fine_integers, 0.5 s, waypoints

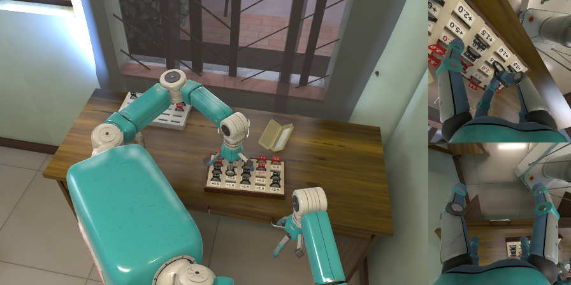R 397 -278 181, 0 0 -100, 0 100 0, 126, tips 0 -73 123, 72 0 123, 0 72 123, -72 0 123. L 423 95 114, -1 1 -100, -63 -78 0, 0, tips 0 6 123, 76 0 121, 0 -7 123, -80 0 120. Base. Camera -80 -592 1197, 35 56 -75, 85 -53 0
39697,-27775,18125,-2,-31399,-4,12610,0,-7257,12321,7240,0,12327,0,7239,12327,-7240,0,12327,42277,9481,11431,-29585,10426,178,0,0,603,12287,7567,0,12140,0,-681,12337,-8036,0,12037,0,0,0

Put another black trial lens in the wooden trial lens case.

39695,-27748,18144,-3,-31391,-4,12610,0,-7253,12323,7235,0,12329,0,7235,12329,-7235,0,12329,42323,9301,9757,-29596,10453,143,46,0,-115,11901,7538,0,12152,0,423,11721,-8438,0,11722,-26,3,0
